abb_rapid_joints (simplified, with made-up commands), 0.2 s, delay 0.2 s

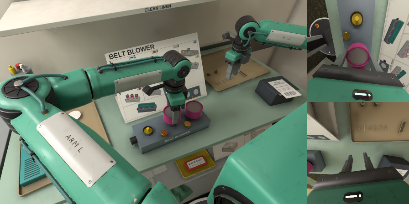R joints 81 67 -73 119 -89 99 49, 487 -338 121, -1 0 -100, 5 -100 0, 34. L joints 101 22 -98 116 98 -83 162, 452 17 109, 0 1 -100, 94 -35 0, 67. Torso joints 553. Base. Camera 96 294 610, 62 -35 -70, -52 -85 -4
T_ROB_R: MoveAbsJ [80.9,67.1,-72.9,119.2,-88.6,99.3,48.7], v10, fine, tool0;
T_ROB_R: g_MoveTo 34.2;
T_ROB_L: MoveAbsJ [101.4,22.4,-97.8,115.7,97.8,-82.8,161.8], v10, fine, tool0;
T_ROB_L: g_MoveTo 67.3;
Set_torso [553.0];
Set_base [0.0,0.0,0.0];

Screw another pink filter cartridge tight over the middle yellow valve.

T_ROB_L: MoveAbsJ [101.3,22.7,-97.8,115.8,97.7,-82.8,161.7], v10, fine, tool0;
T_ROB_L: g_MoveTo 62.4;
Set_base [0.1,0.0,0.0];
